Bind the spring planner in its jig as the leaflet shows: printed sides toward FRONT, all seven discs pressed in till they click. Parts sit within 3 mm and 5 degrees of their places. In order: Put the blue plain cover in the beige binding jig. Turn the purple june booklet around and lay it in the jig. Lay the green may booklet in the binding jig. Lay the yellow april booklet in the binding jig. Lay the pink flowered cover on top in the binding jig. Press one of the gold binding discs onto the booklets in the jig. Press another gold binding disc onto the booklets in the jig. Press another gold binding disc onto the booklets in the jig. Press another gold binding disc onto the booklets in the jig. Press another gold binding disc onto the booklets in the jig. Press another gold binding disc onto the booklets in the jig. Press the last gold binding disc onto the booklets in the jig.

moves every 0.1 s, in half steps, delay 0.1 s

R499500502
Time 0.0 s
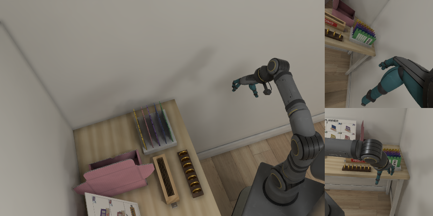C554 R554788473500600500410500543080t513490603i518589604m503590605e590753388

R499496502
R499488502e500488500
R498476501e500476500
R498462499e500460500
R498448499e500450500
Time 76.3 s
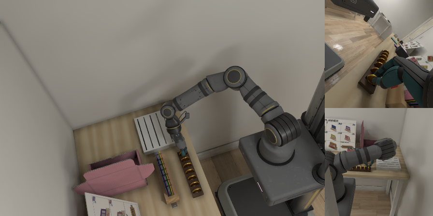C554 R483832429502600494529494404000t513533604i518544605m506545605e542756467

R487408457
R482398439496500499500
R476392427496500499500e485452471
R475394418494500498500e480456466
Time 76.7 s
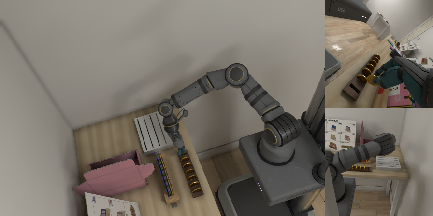C554 R481817421502600493529492404000t512533604i518544606m501545605e542750465

R472398413494500498500
R471414403
R467430393496500499500
R464456382
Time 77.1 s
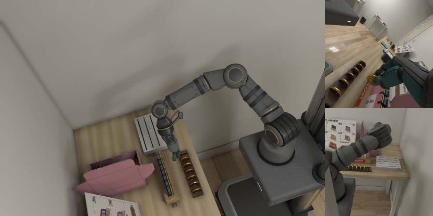C554 R476803406503599490529490405000t512533604i518544606m501545605e537744458

R461476377
R463492384
R468502396
R478510423
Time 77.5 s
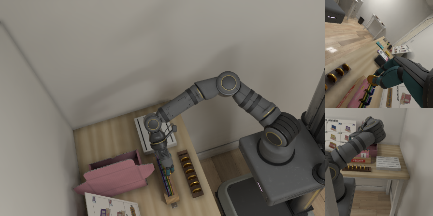C554 R471800390503599490529489405000t512533604i518544606m501545605e531745451

R485518450
R490516475
hold
hold
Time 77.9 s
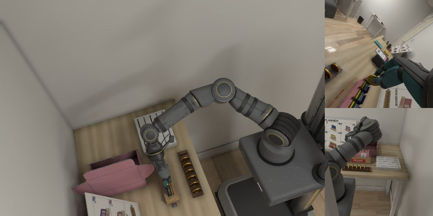C554 R469803382503599490529489405000t512533604i518544606m501545605e526747446

hold
hold
R500506500502494501500i498473484
R500514500502490501500
R500518500
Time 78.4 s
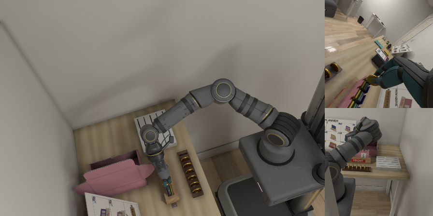C554 R468804382503599490530490405000t512533604i517544606m501545605e525748445

R500518500502494501500
R500518500
R500520500
R499526502
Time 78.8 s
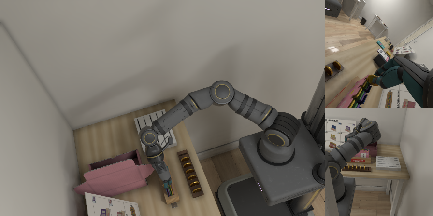C554 R469806382503600491533490406000t512534604i517544606m501544605e524749444

R499528502
R499524502
R501524502m503487492
R501526502
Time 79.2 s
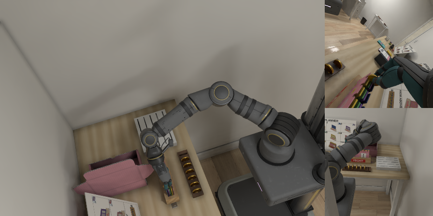C554 R468809381503600491533490406000t512534604i517544606m502545604e524751445

R501524502i498474484m502488494
R499512502
R499502502
R499494502e501490496
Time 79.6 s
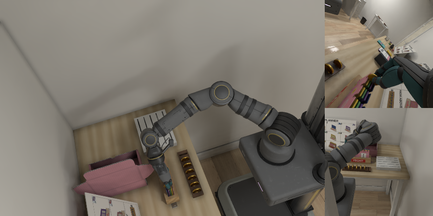C554 R468809381503600491533490406000t514534604i518545606m507545605e524751445

R499488502
R499486502
hold
hold
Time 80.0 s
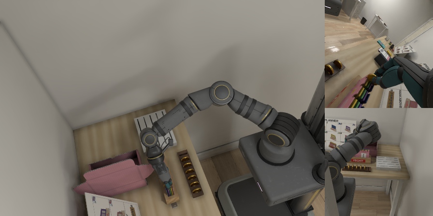C554 R468807382503600491533491406000t514534604i518545606m507545605e524749444

hold
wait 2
R500504500
R498510499t503528485i498480489m497490494
R498514499t501510496i499493497m499497498
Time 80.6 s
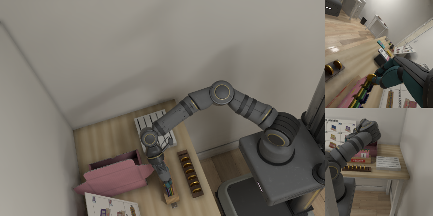C554 R468807382503600491533490406000t514534604i518545606m507545605e524749444

R498512501t500499500i500501500m501500500
Rt500499500m501501500
Rt500498500i500501500m501501500
Rt500498500i500502500m501502500
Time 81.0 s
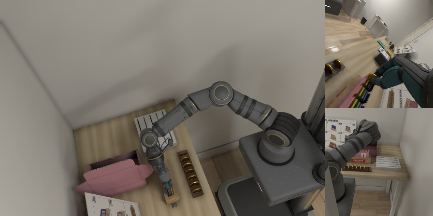C554 R468808381503600491533490406002t514532604i518547606m508547606e524750444

R499498502t500497500i500504499m500502499
R501482504t499495501i500507499m499505500
R507464512t499495500i499506499m498504500
R522464541502502501500i499503500m497503500
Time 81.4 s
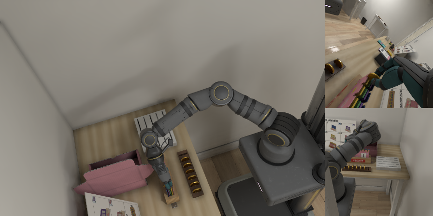C554 R468808382503600491533491406010t513528604i518551605m507552605e524749444

R540476573502506501500
R552498599504506501500m498500500
R557516611504506501500
R552538612m499500500
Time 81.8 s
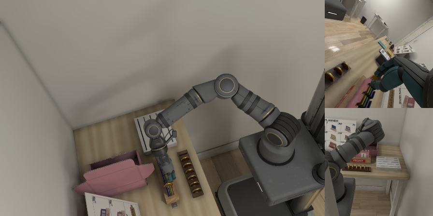C554 R474804393502600492531492405015t513526604i517553605m504553605e533744454

R546554610502504499500m499500500e557502557
R541570607t500500501e547514548
R537578599
R531578585
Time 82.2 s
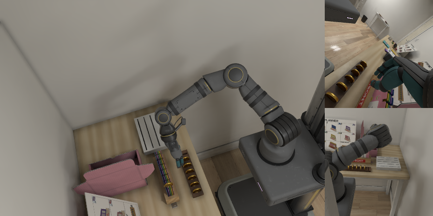C554 R481813410502600493529493404015t513525604i517553605m503553605e541746463

R523574568
R516564546
R509550527
R503532511
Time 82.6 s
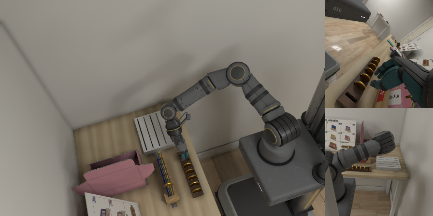C554 R485824421502600493529493404015t513526605i517553605m503553605e544751466

R501518504
hold
hold
hold
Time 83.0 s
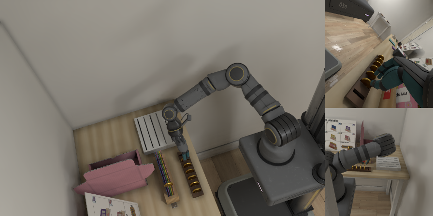C554 R485827422502600493529493404015t513526605i517553605m503553605e543752467

hold
R500514500
R500528500
R501538498
R501538498t500504500i500498500m500497500
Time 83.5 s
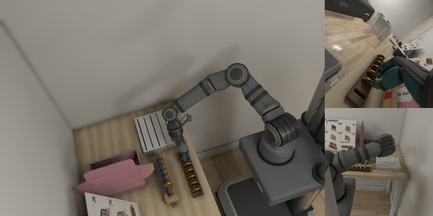C554 R485829422502600494529493404015t513526605i517553605m503553605e543753467

R501528498t500506500i500496500m500495500
R500518500t500506500i500495500m500495500
Rt500506500i500495500m500494500
Rt500506500i500495500m500494500
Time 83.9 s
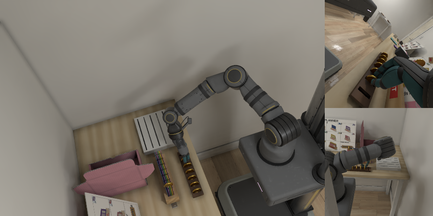C554 R485834422502600494529493404005t513531605i517549605m503549606e542756467

Ri500495500m500494500
Rt500509497i500496498m500497498
Rt502524489i499487494m501493496
R498498499t505536478i499479488m501489492
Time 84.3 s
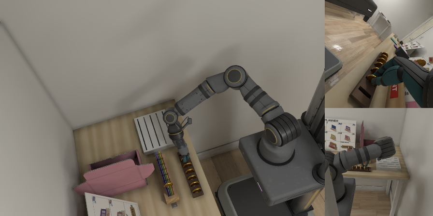C554 R485834422502600494529493404001t513533606i517546605m503546606e542756467

R499478496t506537475i499476486m501486492
R496454491t506537476i499475486m501485491
R489424478498500499500
R480404466496500499500t505536477e497458482
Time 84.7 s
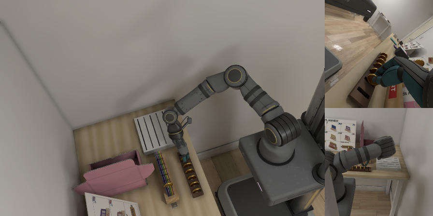C554 R485831421502600494529493404000t513535604i517546605m503546605e543753467

R472388451m502486492e488454474
R466384441494500498500e482456468
R463388432
R457396422494500498500
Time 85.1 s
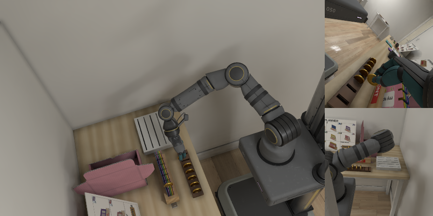C554 R482816415502600492529492405000t514535604i518546605m503545605e541747464

R450418410
R445442398
R443470397
R447490405
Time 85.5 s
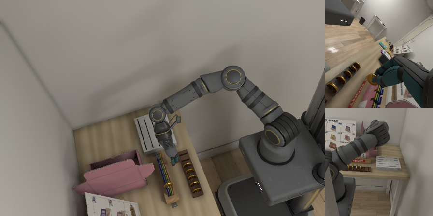C554 R474802402503599490529489405000t514535604i518546605m503545605e535744456

R460506427
R474516451
R486516475
hold
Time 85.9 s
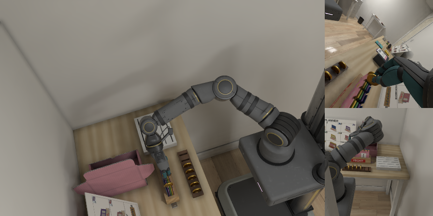C554 R467802388504599490529489405000t514535604i518546605m503545605e526748447

hold
hold
hold
R498504499502484501500
R498510501504472501500
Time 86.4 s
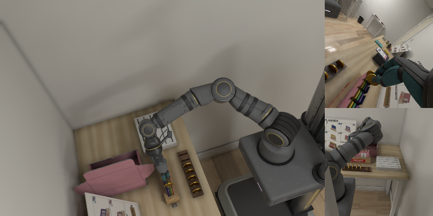C554 R467803388503599490529489405000t514535604i518546605m503545605e526748447

R498516501504472501500
R498518501504482501500
R500518500
R500518500
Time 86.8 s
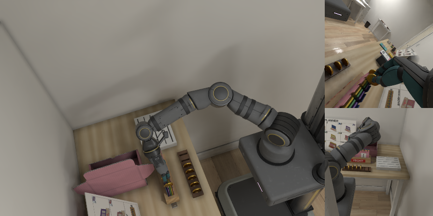C554 R466805388504600492540491409000t514535604i518546605m503545605e523751443

R499524502
R499524502
R499524502
R500524500
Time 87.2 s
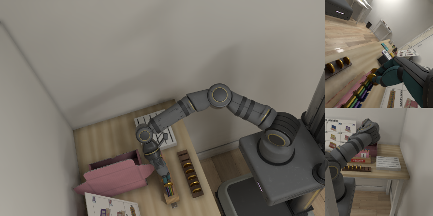C554 R466808388504600492541491409000t514535604i518546605m503545605e522752443

R499524502
hold
R498512501
R498500501
